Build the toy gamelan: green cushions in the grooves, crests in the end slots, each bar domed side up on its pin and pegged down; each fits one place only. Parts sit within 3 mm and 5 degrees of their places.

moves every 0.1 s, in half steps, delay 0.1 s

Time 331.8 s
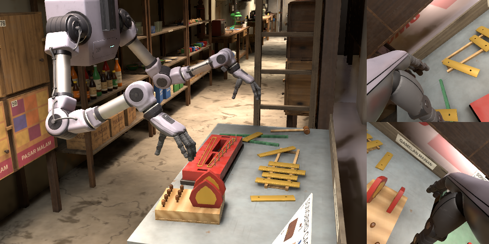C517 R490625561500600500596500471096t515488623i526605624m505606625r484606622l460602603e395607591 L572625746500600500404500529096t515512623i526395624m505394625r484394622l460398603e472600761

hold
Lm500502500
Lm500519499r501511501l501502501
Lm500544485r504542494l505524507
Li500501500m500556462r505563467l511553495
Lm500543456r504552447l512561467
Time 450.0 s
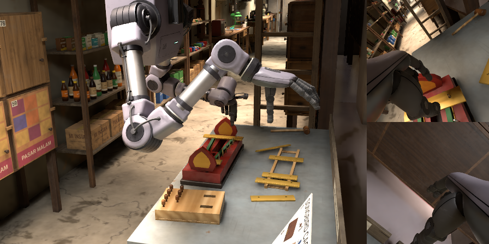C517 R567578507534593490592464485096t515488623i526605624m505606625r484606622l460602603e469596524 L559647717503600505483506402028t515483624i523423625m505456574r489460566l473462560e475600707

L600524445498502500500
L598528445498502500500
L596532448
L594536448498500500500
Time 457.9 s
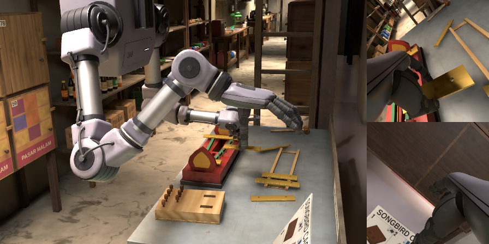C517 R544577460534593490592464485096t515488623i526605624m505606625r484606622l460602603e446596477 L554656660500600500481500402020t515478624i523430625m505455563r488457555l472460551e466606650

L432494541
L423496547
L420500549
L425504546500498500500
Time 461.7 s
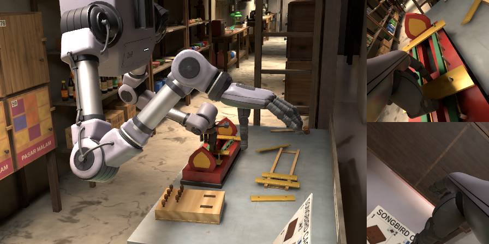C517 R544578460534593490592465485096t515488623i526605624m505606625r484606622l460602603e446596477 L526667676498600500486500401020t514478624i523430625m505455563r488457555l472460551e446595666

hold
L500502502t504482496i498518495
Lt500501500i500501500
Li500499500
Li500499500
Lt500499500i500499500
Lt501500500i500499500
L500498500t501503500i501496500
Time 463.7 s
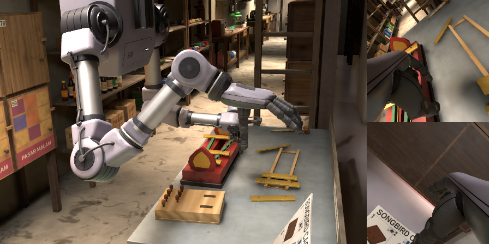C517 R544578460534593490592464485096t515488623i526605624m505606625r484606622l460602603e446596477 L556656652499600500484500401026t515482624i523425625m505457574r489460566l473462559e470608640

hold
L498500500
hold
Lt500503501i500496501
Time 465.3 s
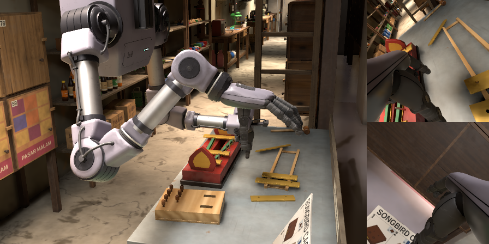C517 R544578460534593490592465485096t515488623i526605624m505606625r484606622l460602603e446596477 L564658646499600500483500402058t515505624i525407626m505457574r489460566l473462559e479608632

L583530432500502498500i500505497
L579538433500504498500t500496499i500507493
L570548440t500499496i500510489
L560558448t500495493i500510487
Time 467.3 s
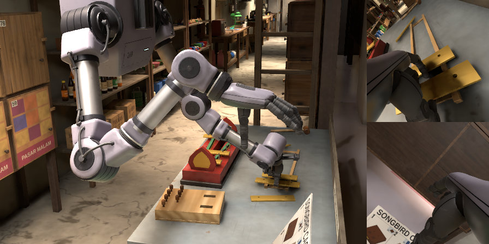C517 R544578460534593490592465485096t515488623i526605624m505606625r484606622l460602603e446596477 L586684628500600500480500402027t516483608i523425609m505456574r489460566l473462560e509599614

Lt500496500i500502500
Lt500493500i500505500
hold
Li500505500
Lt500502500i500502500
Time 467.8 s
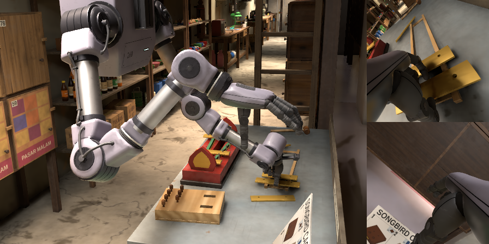C517 R544578460534593490592465485096t515488623i526605624m505606625r484606622l460602603e446596477 L586683627500600500480500402020t515478609i523429610m505456574r489460566l473462560e509599614

Lt501498499i500504499m500500499r500500499l500500499
Lt501496499i500504499m500500498r500500498l500500498
Lt500495499
Li500504499m500500498r500500498
Ll500500499
hold
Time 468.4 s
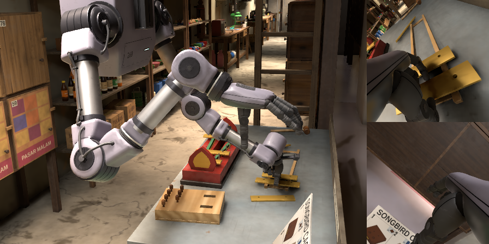C517 R544578460534593490592465485096t515488623i526605624m505606625r484606622l460602603e446596477 L586683628500600500480500402020t515479609i523430610m505456571r489460563l473462557e509599614

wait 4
L500500500
hold
hold
hold
L500498500t501493498i500506498m500500499r500499499
hold
Lt501492497i500508497m500500498l500499499
hold
Lt501491497i499509496r500500499
hold
Lt501489497i499510496l500500499
hold
Lt501488496i499512495m500500499r500500499
hold
Lt501486496i499513495r500500499l500500499
hold
Lt502485495i499514494m500500499r500500499
Lt502484494i499515493
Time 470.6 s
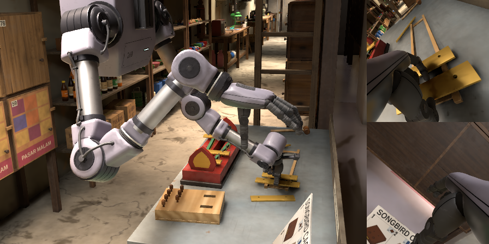C517 R544578460534593490592465485096t515488623i526605624m505606625r484606622l460602603e446596477 L586683628500600500480500402020t515478609i523430610m505456567r488459560l473461554e509599614

hold
Lt502483494i499516492m500500499l500500499
hold
Lt502481493i499517491r500499499
hold
Lt502480492i498519490m500500499
hold
L500496500
L498480502t503478491i499520489m500499499r500500499l500499499
L497458505
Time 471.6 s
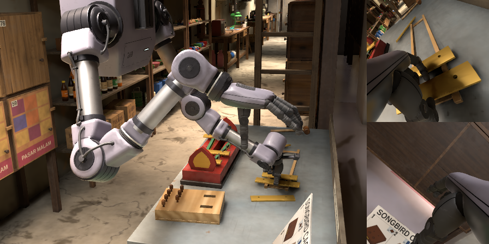C517 R544578460534593490592465485096t515488623i526605624m505606625r484606622l460602603e446596477 L586683628500600500480500402020t514478609i523430610m505456566r488458559l473461553e507600614

L489436518t503477491i498521488
L476424533
L459428552502498500500t504476490i498523487m500500499r500500499
L447440565
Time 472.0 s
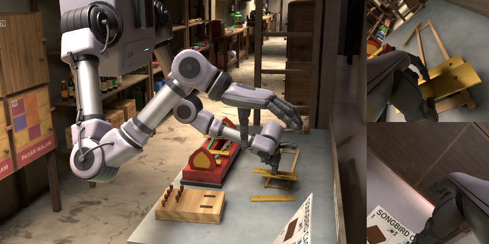C517 R544578460534593490592465485096t515488623i526605624m505606625r484606622l460602603e446596477 L582670632500600500480500402020t514478609i523430610m505455565r488458558l472460553e496605620

L440452572t504475489r500499499l500500499
L439460576t504474488i498524486m500500499
L439468576500498500500
L439474576t504473487i498525485r500500499
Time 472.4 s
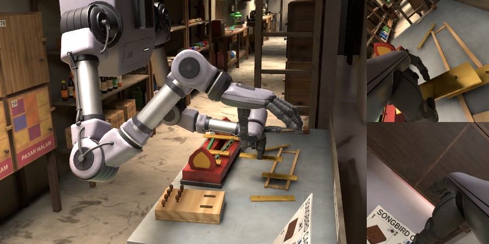C517 R544578460534593490592465485096t515488623i526605624m505606625r484606622l460602603e446596477 L569660647500600500481500402020t514478609i523430610m505455564r488457557l472461552e481608635

L447482567
L459486552t505472487i498526484m500500499l500499499
L479492528
hold
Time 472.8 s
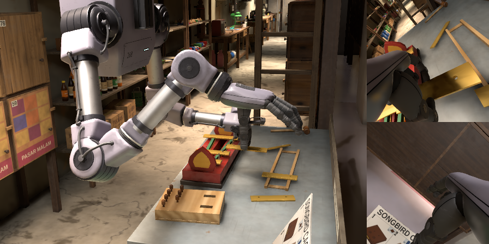C517 R544578460534593490592465485096t515488623i526605624m505606625r484606622l460602603e446596477 L560658659501600500481500402020t514478610i523430610m505455564r488457556l472460551e473607645

hold
hold
B500502500
B500509500
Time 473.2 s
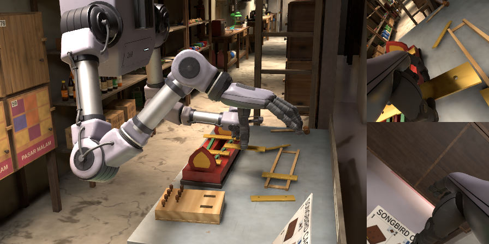C517 R544578460534593490592465485096t515488623i526605624m505606625r484606622l460602603e446596477 L559657660500600500482500402020t515478610i523431610m505455563r488457556l472460551e473607647

B500520500
B500527500
Lt505471485 B499523500
hold
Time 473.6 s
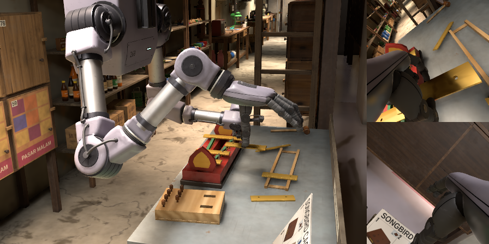C517 R547578468534593490592465485096t515488623i526605624m505606625r484606622l460602603e449596486 L561657668500600501482501402020t515478610i523431610m505455563r488457556l472460551e475607656

hold
hold
hold
L501496504
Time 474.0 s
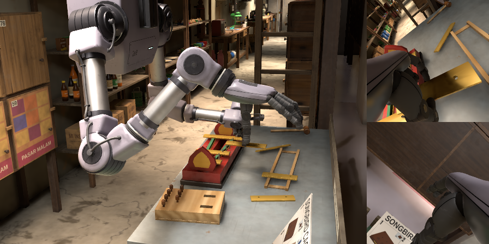C517 R546577469534593490592465485096t515488623i526605624m505606625r484606622l460602603e449596486 L561658669500600500482500402020t515478610i523431610m505455563r488457556l472460551e475607656

hold
hold
hold
L484494521
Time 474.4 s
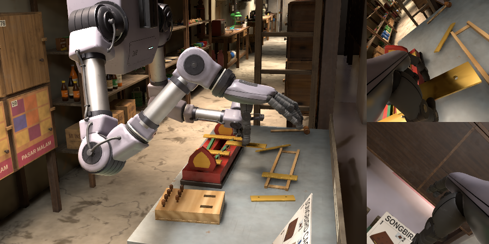C517 R547578469534593490592465485096t515488623i526605624m505606625r484606622l460602603e449596486 L561657669500600500482500402020t515478610i523431610m505455563r488457556l472460551e475607656

L465492543
L447490567
L438492574500498500500
L435494579
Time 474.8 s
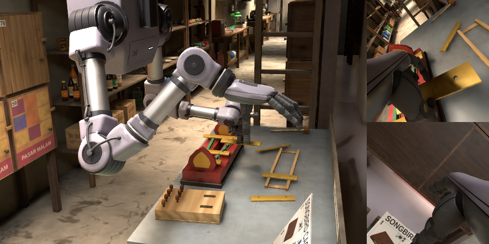C517 R547578469534593490592465485096t515488623i526605624m505606625r484606622l460602603e449596486 L553656679500600500482501402020t515478610i523431610m505455563r488457556l472460551e466601671

L434498581
L436502581
L440508574500498500500
L457512553
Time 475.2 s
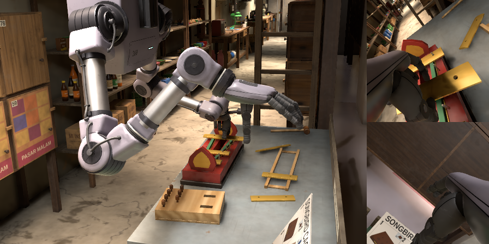C517 R547578469534593490592465485096t515488623i526605624m505606625r484606622l460602603e448596486 L541657693501600500482501402020t515478610i523431610m505455563r488457556l472460551e458590688

L472516536
L487510517
L495502507
hold
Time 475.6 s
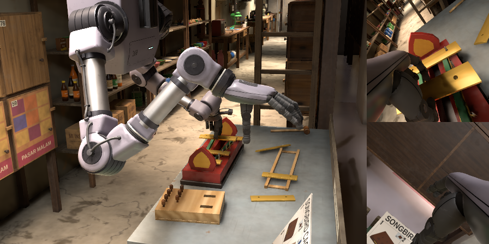C517 R547578469534593490592465485096t515488623i526605624m505606625r484606622l460602603e449596486 L534660701501600500483500401020t515478610i523431610m505455563r488457556l472460551e455583695

hold
L502504500496498503500
L504510501492496503500
L504510501494496503500
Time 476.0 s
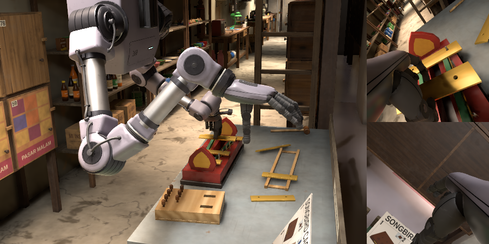C517 R547578469534593490592465485096t515488623i526605624m505606625r484606622l460602603e449596486 L534661701499600499484498401020t515478610i523431610m505455563r488457556l472460551e456583696

L500508502
L498506498498500500500
L500504498
L502500502
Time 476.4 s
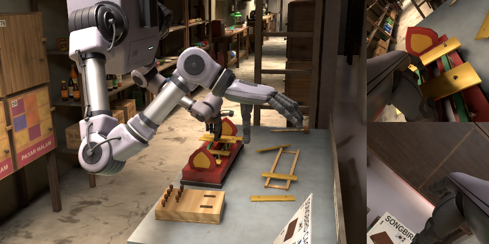C517 R547578469534593490592465485096t515488623i526605624m505606625r484606622l460602603e449596486 L534663701499600496485496401020t515478610i523431610m505455563r488457556l472460551e456583695

L504500501
L503500504
L501502504
L496502503t506471484i498525485
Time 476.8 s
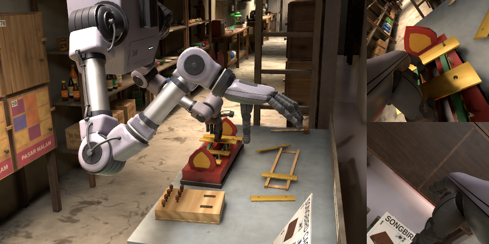C517 R547578469534593490592465485096t515488623i526605624m505606625r484606622l460602603e449596486 L534664701499600496485496401020t515478610i523431610m505455563r488457556l472460551e456584694

L496502501
L500504500
L502508500
L502508500
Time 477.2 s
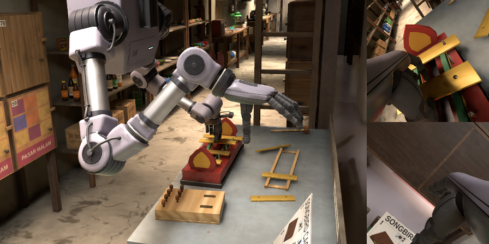C517 R547578469534593490592465485096t515488623i526605624m505606625r484606622l460602603e449596486 L534665701499600496485496401020t515478610i523430610m505455563r488457556l472460551e456585693

L500508502
L502506502
L502504502
hold
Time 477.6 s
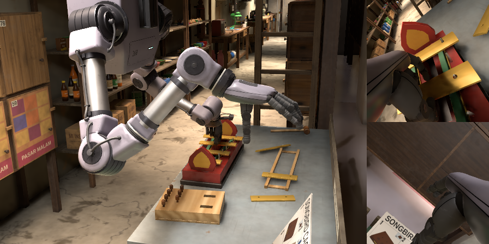C517 R547578469534593490592465485096t515488623i526605624m505606625r484606622l460602603e449596486 L534667701499600496485496401020t515478610i523430611m505455563r488457556l472460551e456586692

L500498502
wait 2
L500502502t503484494i499515494
Lt499500500i500501500
Lt500501500i500499500
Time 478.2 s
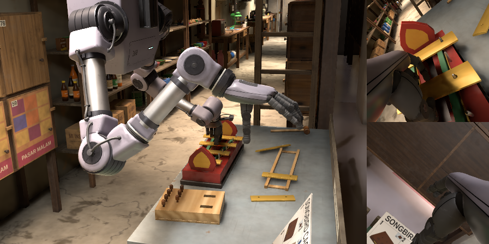C517 R547578469534593490592465485096t515488623i526605624m505606625r484606622l460602603e449596486 L534668701499600496485496401020t515478610i523431610m505455563r488457556l472460551e456587691

hold
Lt500501499i500497500
Lt500501500
Lt500503500i500497500
Lt500501500m500501504r500501504l500501503
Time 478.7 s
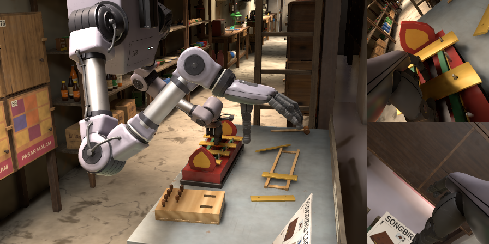C517 R547578469534593490592465485096t515488623i526605624m505606625r484606622l460602603e449596486 L534668701499600496485496401023t515480610i523428611m505455563r488457556l472460551e456587691

L500500498t501500499i500499499m500502507r500502506l501502505
Lm500501509r500503507l501502506
Li500501499r500501505l500502505
Lm500499504r500500504l500501504
